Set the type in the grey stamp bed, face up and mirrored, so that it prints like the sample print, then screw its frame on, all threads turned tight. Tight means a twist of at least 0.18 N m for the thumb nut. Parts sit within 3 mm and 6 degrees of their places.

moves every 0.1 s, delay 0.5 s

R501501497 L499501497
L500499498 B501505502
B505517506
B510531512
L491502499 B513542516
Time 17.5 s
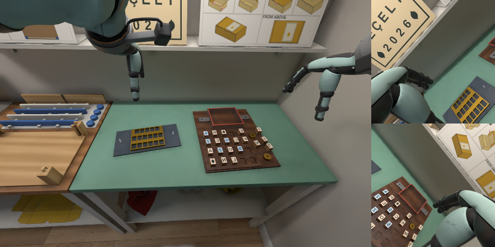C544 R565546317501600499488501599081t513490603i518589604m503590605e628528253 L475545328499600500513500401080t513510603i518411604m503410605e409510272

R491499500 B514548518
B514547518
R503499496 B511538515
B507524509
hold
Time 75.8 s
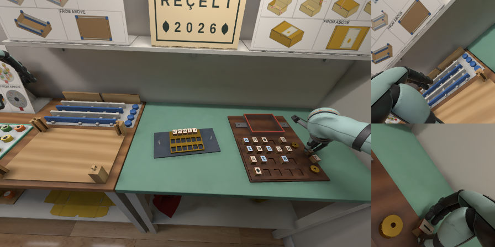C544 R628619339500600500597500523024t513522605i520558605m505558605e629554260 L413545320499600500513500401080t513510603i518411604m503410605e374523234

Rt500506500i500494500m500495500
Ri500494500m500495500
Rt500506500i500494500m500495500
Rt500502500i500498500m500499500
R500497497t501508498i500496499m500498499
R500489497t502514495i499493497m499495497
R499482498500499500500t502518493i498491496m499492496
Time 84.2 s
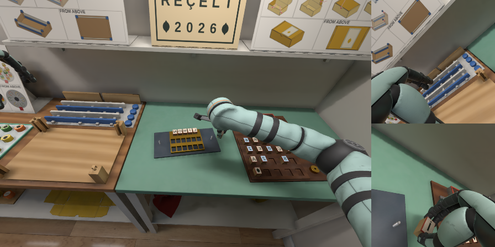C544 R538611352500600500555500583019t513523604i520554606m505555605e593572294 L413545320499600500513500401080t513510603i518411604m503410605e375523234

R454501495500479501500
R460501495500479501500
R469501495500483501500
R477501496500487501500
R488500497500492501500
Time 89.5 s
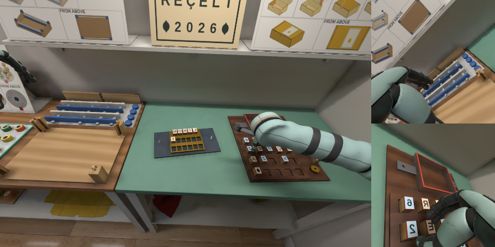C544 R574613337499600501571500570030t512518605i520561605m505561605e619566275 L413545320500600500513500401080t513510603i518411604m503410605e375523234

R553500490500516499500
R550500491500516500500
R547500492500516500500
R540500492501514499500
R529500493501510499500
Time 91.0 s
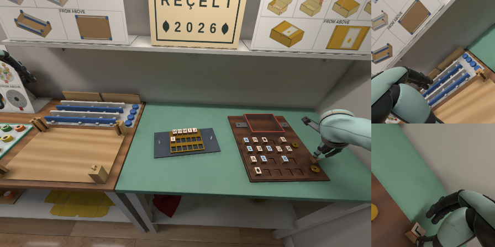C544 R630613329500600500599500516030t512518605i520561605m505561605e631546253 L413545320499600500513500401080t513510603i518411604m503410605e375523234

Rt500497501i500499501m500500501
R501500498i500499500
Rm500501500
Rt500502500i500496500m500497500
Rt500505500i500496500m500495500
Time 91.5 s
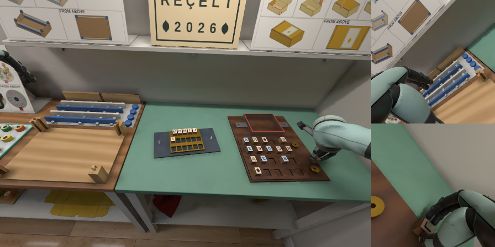C544 R629619329501600500599499515022t513523604i520559605m505558605e631550255 L413545320499600500513500401080t513510603i518411604m503410605e374523234

R500501498t500505500i500495500m500495500
Rt500505500i500495500m500495500
Rt499500500i500497500m500499500
R501499498t500506498i500498499m500497498
R501497498t501513496i499496498m500495497
R501489497t502518494i499494498m500493497
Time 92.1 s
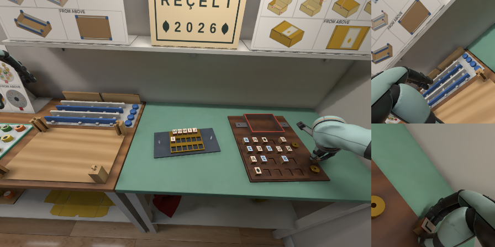C544 R629619329501600500599499515019t513524605i520555605m505555605e631550255 L413545320499600500513500401080t513510603i518411604m503410605e375523234

R500482498500499501500i499493498
R494482500500492500500m499492497
R486486502500484500500
R473492506500475500500
R461498509501469500500
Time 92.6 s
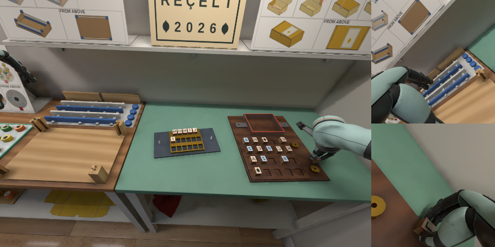C544 R629619330501600500599499515014t513526604i520553605m506553605e631550255 L413545320499600500513500401080t513510603i518411604m503410605e375523234

R453501512501467501500
R450502513500467501500
R449501513501467501500
R449501513501467501500
R448501513501467501500
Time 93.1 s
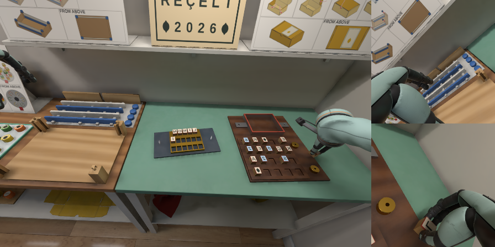C544 R622611332501600499593500538013t513527604i520553605m505553605e632545253 L413545320499600500513500401080t513510603i518411604m503410605e375523234

R448502513501467501500
R448502513500466501500
R448501514500466501500
R448501514501466501500
R449502513501467501500
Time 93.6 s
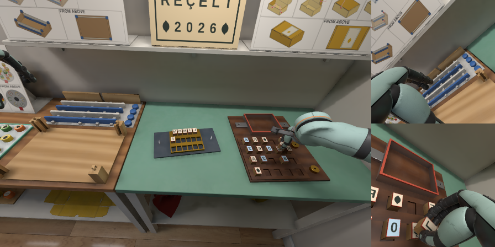C544 R595612339501600500553500585013t513527604i520553605m505553605e630553258 L413545320499600500513500401080t513510603i518411604m503410605e375523234

R453505511501467501500
R460508509501467501500
R476514505500472501500
R491520501500479501500
R498516499501488501500
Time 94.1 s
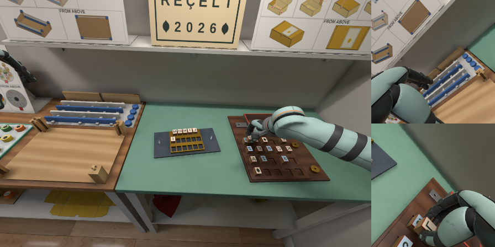C544 R567613348501600499492501600013t513527604i520553605m505553605e623564269 L413545320499600500513500401080t513510603i518411604m503410605e375523234

R500509498
hold
Rt502515495i498492497
hold
hold
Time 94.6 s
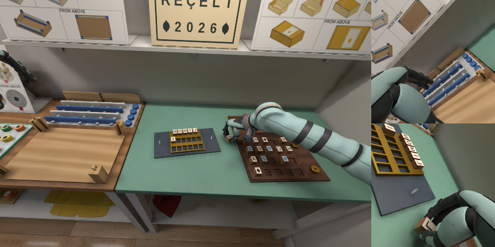C544 R550619352500600500442501581013t513527604i520553605m505553605e616572276 L413545320499600500513500401080t513510603i518411604m503410605e375523234

R501501498t501512496i499494498m500494498
R501502498t500504499i500498499m500498499
Rt500499500i500501500m500501500
R500499498t500499500i500501500m500502500
Rt500499500i500502500m500502500
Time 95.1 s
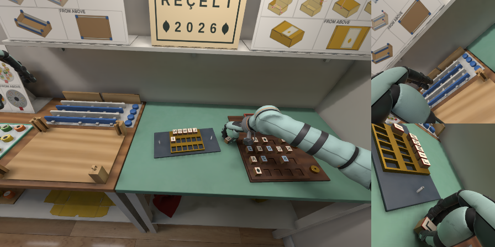C544 R550621353500600500439500579013t513527604i519553605m505552605e615574276 L413545320499600500513500401080t513510603i518411604m503410605e375523234

R501498498t500498500i500502500m500502500
R501496498t500494500i500506500m500505500
R501493498t500494500m500505500
R501489498m500504500
R500486498500501500500
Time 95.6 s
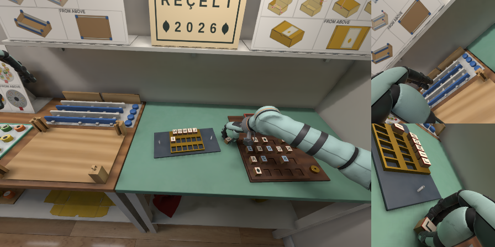C544 R550621352500600500439500579016t513525604i519554605m505554605e615574276 L413545320499600500513500401080t513510603i518411604m503410605e375523234

R500491498500509500500i501500500
R501497499500517500500
R500499499500525500500
R500500498500531500500
R500500498500533500500
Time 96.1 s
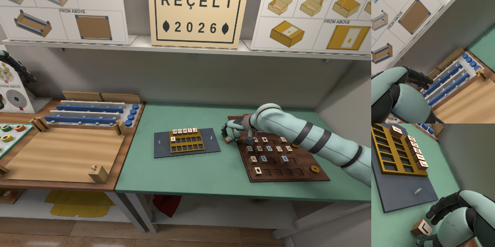C544 R550618352500600500439500579028t513519604i519560605m505559605e616572276 L413545320499600500513500401080t513510603i518411604m503410605e375523234

R500500499500533500500
R500500498501534500500
R500500498500534500500
R499500498500533499500
R499500498500533499500
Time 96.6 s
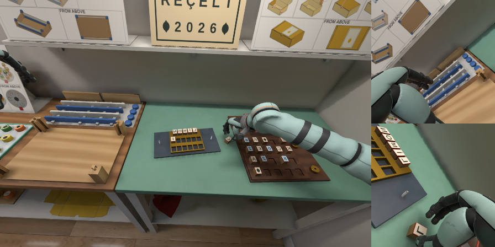C544 R550616352500600500471500596029t513519604i520560605m505560605e615571278 L413545320499600500513500401080t513510603i518411604m503410605e375523234

R499500497500534500500
R499500496499533500500
R499499496499528500500
R499499496500521499500
R500499497500512499500
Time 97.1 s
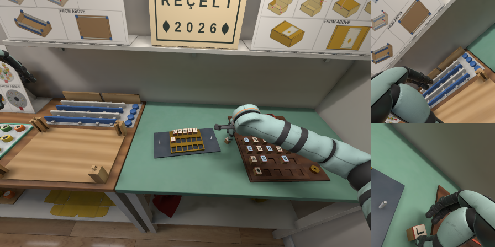C544 R550616353500600500533500594029t513519604i520560605m505560605e606574285 L413545320499600500513500401080t513510603i518411604m503410605e375523234

hold
hold
hold
hold
hold
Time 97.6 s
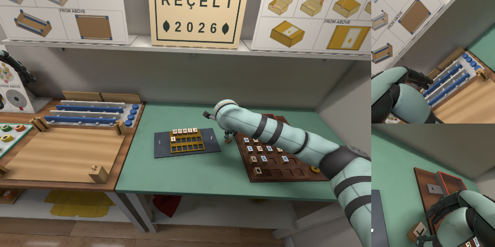C544 R550615352500600501577500564029t513519604i520560605m505560605e596574292 L413545320499600500513500401080t513510603i518411604m503410605e375523234

R499500497
hold
R499499497
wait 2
R501506496500502501500
R501513496500503501500
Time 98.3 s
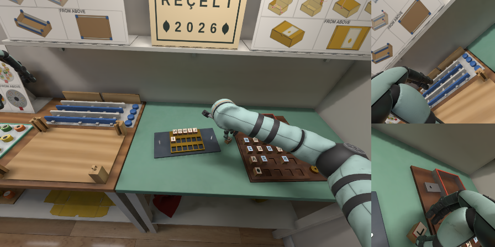C544 R550616353500600500579500561029t513519604i520560605m505560605e595574292 L413545320499600500513500401080t513510603i518411604m503410605e375523234

R501513497500502500500
R501510497
hold
R500501496
hold
R500499497
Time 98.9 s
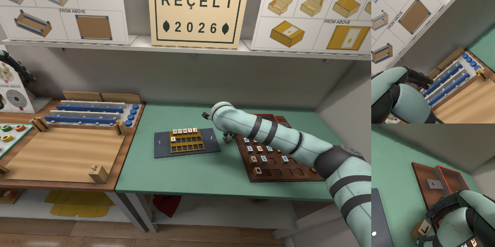C544 R550619352500600500581500559029t513519604i520560605m505560605e594576292 L413545320499600500513500401080t513510603i518411604m503410605e375523234

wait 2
Rt500505500i500496500m500495500
R500500497
Rt500505500i500496500m500495500
Rt500502500i500496500
R500498497t500502499i499499500m500498499
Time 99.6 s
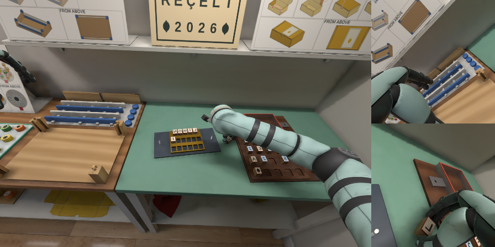C544 R550621352500600500581500559029t513519604i520560605m505560605e594577292 L413545320499600500513500401080t513510603i518411604m503410605e375523234

R500496497t501509498i499497499m500496498
R500488497t501515495i499495498m500493497
R499480497500499500500t501517495i499493498m500493497
R495477496500494500500m500492497
R488479496500487500500t501515496
